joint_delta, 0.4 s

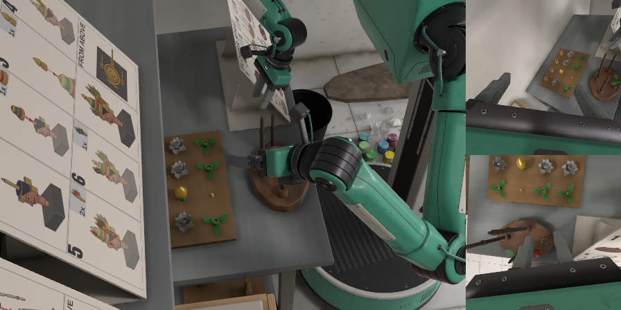R joints 95 23 -122 133 50 -73 -65, 410 -65 262, 37 4 -93, 12 -99 0, 34. L joints 26 45 10 121 -91 89 -49, 532 308 522, 48 -69 -55, -86 -25 -44, 110. Torso joints 784. Camera 728 1007 1467, -13 -60 -79, -96 27 -5

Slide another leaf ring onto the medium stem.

R481523460370487614384505 L502501500500501501501500 T499
